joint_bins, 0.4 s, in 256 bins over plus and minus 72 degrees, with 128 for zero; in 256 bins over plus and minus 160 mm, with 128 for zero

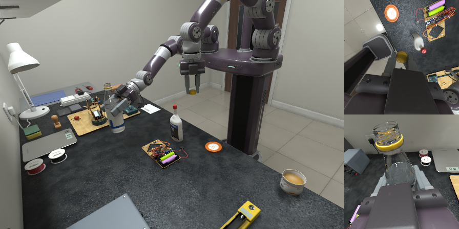R joints -12 83 7 30 -1 -11 1, 822 -20 953, 92 21 -34, 22 -98 0, 64. L joints -6 31 16 83 -1 49 62, 512 146 996, 0 1 -100, 83 -56 0, 30. Torso joints 728. Camera 1014 700 1286, -51 -72 -47, -79 60 -7

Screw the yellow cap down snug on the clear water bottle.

128 127 129 128 128 128 128 126 128 128 128 128 128 128 128 38 160
